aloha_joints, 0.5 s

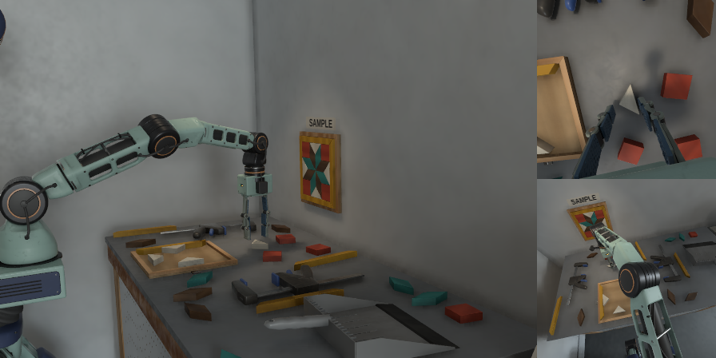R joints 2 64 36 45 -32 78 -74, 691 138 56, -1 2 -100, 99 13 0, 51. Torso joints 307. Base. Camera 12 -1453 472, 41 90 -14, 91 -42 -3
[0.031, 1.117, 0.634, 0.791, -0.556, 1.360, -1.291, 0.37, 0.307, 0.000, 0.000, 0.000]

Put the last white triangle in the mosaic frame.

[0.028, 1.124, 0.632, 0.783, -0.562, 1.351, -1.308, 0.37, 0.307, 0.000, 0.000, 0.000]
